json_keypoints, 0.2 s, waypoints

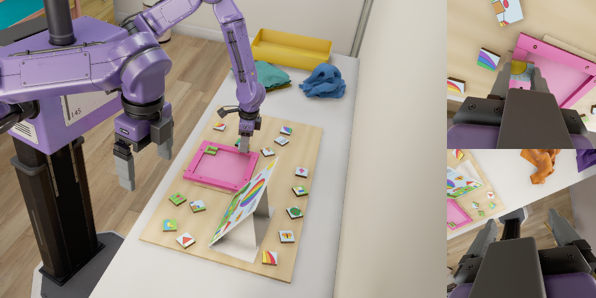R 530 -247 1254, 0 0 -100, 0 -100 0, 94. L 425 381 864, 0 1 -100, 42 -91 -1, 38. Base. Camera 936 -708 1781, -38 69 -62, 85 52 7
{"right": {"points": [530.4, -246.9, 1374.0, 530.5, -189.9, 1254.0, 530.5, -303.9, 1254.0]}, "left": {"points": [425.3, 380.2, 983.5, 437.1, 354.8, 863.3, 412.4, 407.4, 863.8]}, "base": [0.0, 0.0, 0.000]}

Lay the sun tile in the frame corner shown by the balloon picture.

{"right": {"points": [529.9, -246.4, 1374.3, 530.1, -189.3, 1254.4, 530.0, -303.3, 1254.3]}, "left": {"points": [439.1, 362.9, 970.9, 445.6, 340.3, 850.9, 433.2, 385.7, 850.9]}}
